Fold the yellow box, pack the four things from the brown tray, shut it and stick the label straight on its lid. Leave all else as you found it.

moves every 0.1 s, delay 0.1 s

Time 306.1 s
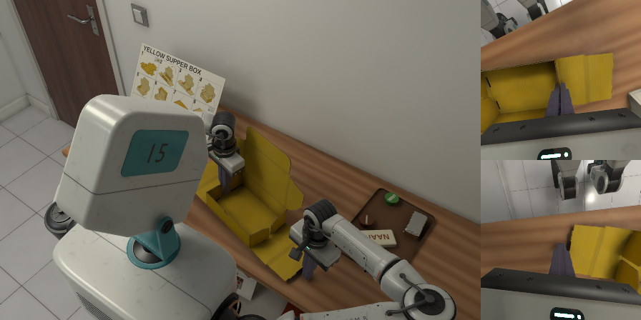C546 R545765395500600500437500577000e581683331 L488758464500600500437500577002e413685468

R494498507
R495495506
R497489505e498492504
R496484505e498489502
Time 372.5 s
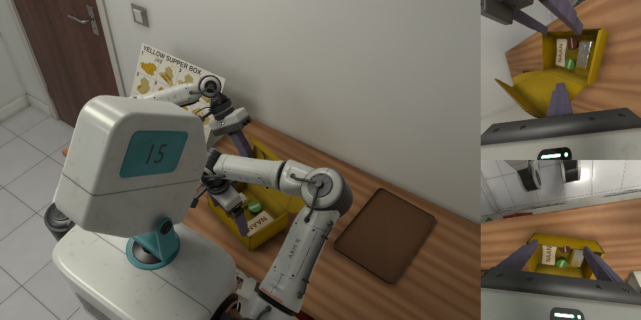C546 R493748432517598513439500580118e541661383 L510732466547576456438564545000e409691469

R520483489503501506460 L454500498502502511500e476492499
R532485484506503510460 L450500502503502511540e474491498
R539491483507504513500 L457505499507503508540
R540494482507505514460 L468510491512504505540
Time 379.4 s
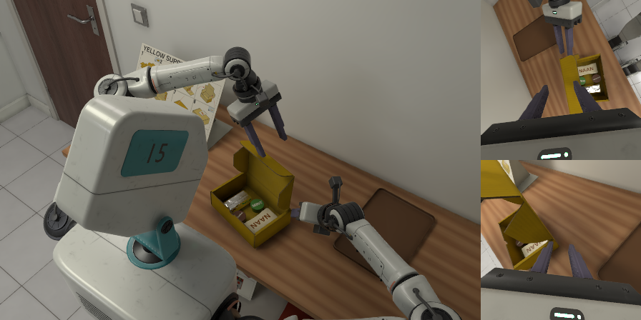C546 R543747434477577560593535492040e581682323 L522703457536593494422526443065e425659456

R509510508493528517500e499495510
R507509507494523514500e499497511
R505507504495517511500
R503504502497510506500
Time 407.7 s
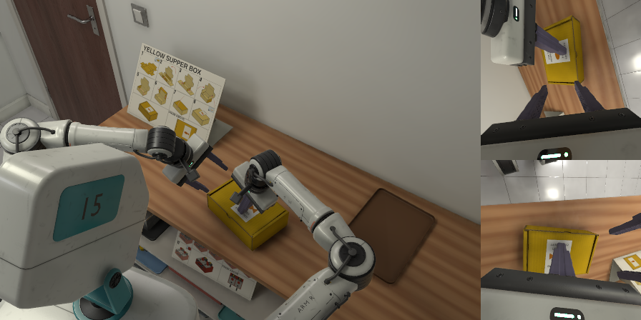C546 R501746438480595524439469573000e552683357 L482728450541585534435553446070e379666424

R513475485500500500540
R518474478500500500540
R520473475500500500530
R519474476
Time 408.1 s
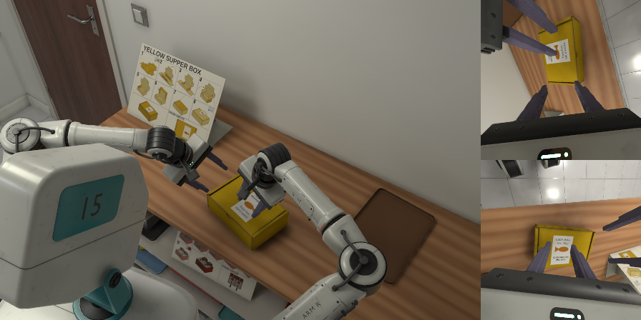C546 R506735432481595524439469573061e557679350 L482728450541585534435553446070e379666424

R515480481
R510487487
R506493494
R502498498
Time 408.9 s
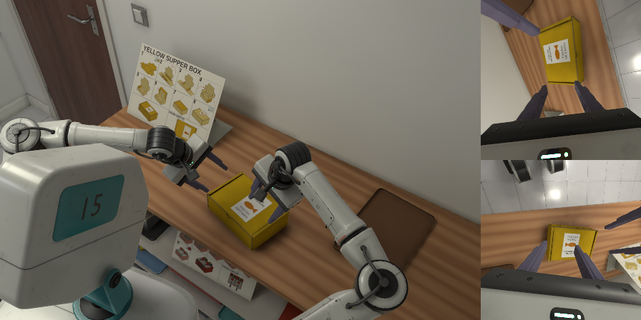C546 R514725423481595524439469573070e561677341 L482728450541585534435553446070e379666424

hold
hold
hold
hold
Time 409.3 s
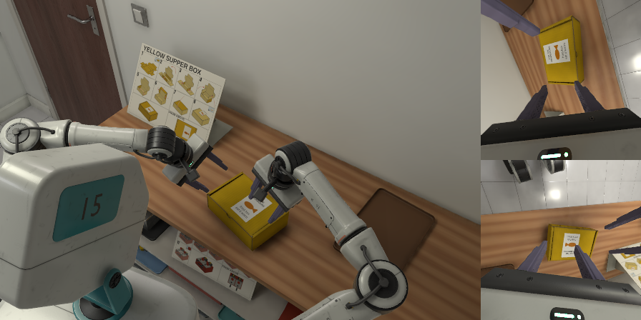C546 R514725423481595524439469573070e561677341 L482728450541585534435553446070e379666424

done
